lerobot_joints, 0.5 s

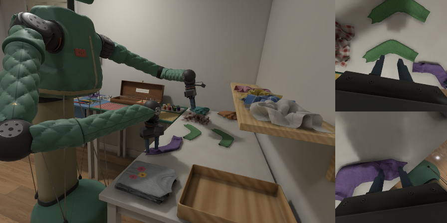R joints 42 38 -66 114 -129 92 104, 626 -87 799, 5 5 -100, -61 -79 -7, 39. L joints 58 58 -66 114 -119 84 52, 744 314 954, 26 0 -97, 0 -100 0, 36. Torso joints 753. Base. Camera 931 -849 1213, -29 92 -25, 94 32 8
{"right_j1.pos": 42.0, "right_j2.pos": 37.6, "right_j3.pos": -66.3, "right_j4.pos": 114.3, "right_j5.pos": -128.5, "right_j6.pos": 92.1, "right_j7.pos": 104.3, "right_grip.pos": 35, "left_j1.pos": 57.6, "left_j2.pos": 57.9, "left_j3.pos": -65.9, "left_j4.pos": 113.9, "left_j5.pos": -119.1, "left_j6.pos": 83.5, "left_j7.pos": 52.4, "left_grip.pos": 33, "t1.pos": 752.7, "forward.pos": 0.0, "left.pos": 0.0, "turn_left.pos": 0.0}

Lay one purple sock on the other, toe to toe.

{"right_j1.pos": 41.9, "right_j2.pos": 37.6, "right_j3.pos": -66.4, "right_j4.pos": 114.1, "right_j5.pos": -128.7, "right_j6.pos": 91.9, "right_j7.pos": 104.3, "right_grip.pos": 35, "left_j1.pos": 57.6, "left_j2.pos": 57.9, "left_j3.pos": -66.0, "left_j4.pos": 113.9, "left_j5.pos": -119.2, "left_j6.pos": 83.5, "left_j7.pos": 52.5, "left_grip.pos": 33, "t1.pos": 752.7, "forward.pos": 0.0, "left.pos": 0.0, "turn_left.pos": 0.0}
